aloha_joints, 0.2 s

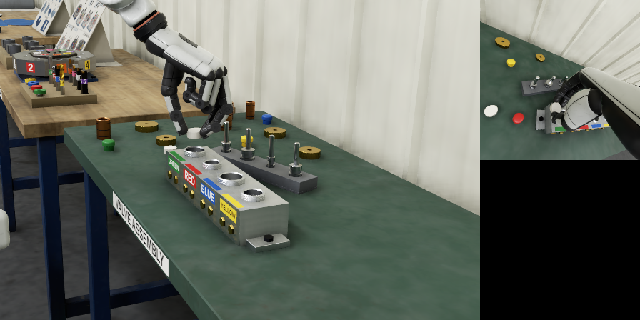R joints 41 -8 119 -15 37 0, 458 -334 952, 1 1 -100, 68 -73 0, 23, tips 21 41 176, 34 87 178, 9 85 177, -14 60 79, -31 60 73. Torso joints 378. Base. Camera -371 -1202 1275, 71 64 -31, 68 -73 3
[0.720, -0.147, 2.085, -0.260, 0.647, 0.003, 0.17, 0.021, 0.041, 0.176, 0.034, 0.087, 0.178, 0.009, 0.085, 0.177, -0.014, 0.060, 0.079, -0.031, 0.060, 0.073, 0.378, 0.000, 0.000, 0.000]

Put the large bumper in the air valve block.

[0.791, -0.146, 2.084, -0.195, 0.644, -0.112, 0.06, 0.022, 0.051, 0.174, 0.033, 0.083, 0.177, 0.009, 0.081, 0.176, -0.014, 0.061, 0.079, -0.031, 0.060, 0.073, 0.378, 0.000, 0.000, 0.000]
